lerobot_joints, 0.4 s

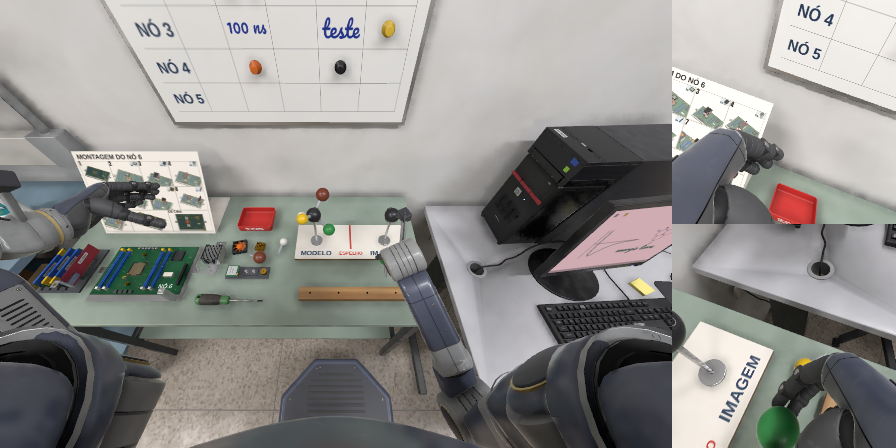R joints 58 7 -82 116 -15 -100 121, 425 -147 927, 45 40 -80, 7 -91 -42, 34, tips 15 22 124, 24 72 125, 6 71 125, -10 43 56, -22 42 51. L joints 83 37 -29 113 71 -92 36, 426 380 1162, 42 -67 -61, -85 -52 -1, 96, tips 15 12 123, 21 -106 124, 4 -106 125, -13 -107 122, -28 -104 102. Torso joints 659. Base. Head 0 53. Camera 108 1 1512, 61 0 -80, 0 -100 0
{"right_j1.pos": 57.7, "right_j2.pos": 6.6, "right_j3.pos": -81.6, "right_j4.pos": 116.0, "right_j5.pos": -15.3, "right_j6.pos": -100.2, "right_j7.pos": 120.5, "right_grip.pos": 35, "right_thumb_x.pos": 15.1, "right_thumb_y.pos": 22.4, "right_thumb_z.pos": 124.4, "right_index_x.pos": 23.8, "right_index_y.pos": 71.6, "right_index_z.pos": 125.2, "right_middle_x.pos": 6.4, "right_middle_y.pos": 71.0, "right_middle_z.pos": 125.1, "right_ring_x.pos": -10.1, "right_ring_y.pos": 43.0, "right_ring_z.pos": 55.8, "right_little_x.pos": -22.0, "right_little_y.pos": 42.1, "right_little_z.pos": 50.7, "left_j1.pos": 82.7, "left_j2.pos": 36.7, "left_j3.pos": -29.2, "left_j4.pos": 112.7, "left_j5.pos": 70.7, "left_j6.pos": -91.9, "left_j7.pos": 36.3, "left_grip.pos": 100, "left_thumb_x.pos": 15.0, "left_thumb_y.pos": 12.0, "left_thumb_z.pos": 123.1, "left_index_x.pos": 21.1, "left_index_y.pos": -105.6, "left_index_z.pos": 124.2, "left_middle_x.pos": 4.0, "left_middle_y.pos": -106.2, "left_middle_z.pos": 125.3, "left_ring_x.pos": -12.6, "left_ring_y.pos": -106.9, "left_ring_z.pos": 121.5, "left_little_x.pos": -28.2, "left_little_y.pos": -104.4, "left_little_z.pos": 102.2, "t1.pos": 659.1, "forward.pos": 0.0, "left.pos": 0.0, "turn_left.pos": 0.0, "pan.pos": -0.1, "tilt.pos": 52.6}

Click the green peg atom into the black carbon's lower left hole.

{"right_j1.pos": 55.5, "right_j2.pos": 6.8, "right_j3.pos": -88.0, "right_j4.pos": 110.5, "right_j5.pos": -26.1, "right_j6.pos": -99.2, "right_j7.pos": 119.0, "right_grip.pos": 19, "right_thumb_x.pos": 15.5, "right_thumb_y.pos": 32.3, "right_thumb_z.pos": 122.4, "right_index_x.pos": 22.3, "right_index_y.pos": 66.5, "right_index_z.pos": 124.3, "right_middle_x.pos": 6.4, "right_middle_y.pos": 66.1, "right_middle_z.pos": 124.2, "right_ring_x.pos": -10.4, "right_ring_y.pos": 42.4, "right_ring_z.pos": 56.0, "right_little_x.pos": -21.5, "right_little_y.pos": 41.7, "right_little_z.pos": 51.0, "left_j1.pos": 82.7, "left_j2.pos": 36.6, "left_j3.pos": -29.2, "left_j4.pos": 112.7, "left_j5.pos": 70.5, "left_j6.pos": -91.8, "left_j7.pos": 36.3, "left_grip.pos": 100, "left_thumb_x.pos": 15.0, "left_thumb_y.pos": 11.9, "left_thumb_z.pos": 123.1, "left_index_x.pos": 21.1, "left_index_y.pos": -105.6, "left_index_z.pos": 124.2, "left_middle_x.pos": 4.0, "left_middle_y.pos": -106.2, "left_middle_z.pos": 125.3, "left_ring_x.pos": -12.6, "left_ring_y.pos": -106.9, "left_ring_z.pos": 121.5, "left_little_x.pos": -28.2, "left_little_y.pos": -104.4, "left_little_z.pos": 102.2, "t1.pos": 659.1, "forward.pos": -0.3, "left.pos": 0.0, "turn_left.pos": 0.0, "pan.pos": -0.1, "tilt.pos": 52.6}
